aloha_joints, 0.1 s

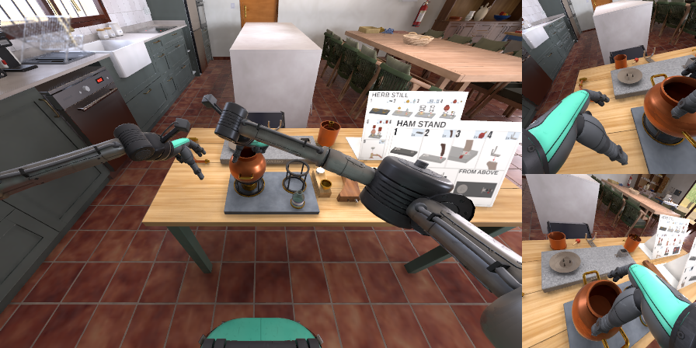R joints 78 8 -73 82 26 -97 113, 601 43 931, 24 23 -94, 72 -69 1, 94, tips 14 -9 124, 24 101 126, 6 101 125, -10 42 61, -22 40 55. L joints 78 64 -81 108 55 -47 75, 573 199 901, 9 -41 -91, -98 -22 1, 96, tips 15 12 123, 24 -106 124, 6 -106 125, -10 -40 66, -21 -39 59. Torso joints 237. Base. Head 0 38. Camera 143 0 1290, 70 0 -71, 0 -100 0
[1.361, 1.122, -1.407, 1.880, 0.954, -0.826, 1.312, 1.00, 0.015, 0.012, 0.123, 0.024, -0.106, 0.124, 0.006, -0.106, 0.125, -0.010, -0.040, 0.066, -0.021, -0.039, 0.059, 1.356, 0.138, -1.282, 1.425, 0.452, -1.690, 1.972, 0.98, 0.014, -0.009, 0.124, 0.024, 0.101, 0.126, 0.006, 0.101, 0.125, -0.010, 0.042, 0.061, -0.022, 0.040, 0.055, 0.237, 0.000, 0.000, 0.000, -0.001, 0.663]

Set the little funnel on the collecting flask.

[1.362, 1.121, -1.407, 1.880, 0.954, -0.827, 1.312, 1.00, 0.015, 0.012, 0.123, 0.024, -0.106, 0.124, 0.006, -0.106, 0.125, -0.010, -0.040, 0.066, -0.021, -0.039, 0.059, 1.356, 0.138, -1.282, 1.424, 0.452, -1.690, 1.972, 0.98, 0.015, -0.008, 0.124, 0.023, 0.101, 0.126, 0.006, 0.101, 0.125, -0.010, 0.040, 0.064, -0.021, 0.039, 0.058, 0.237, 0.000, 0.000, 0.000, -0.002, 0.663]
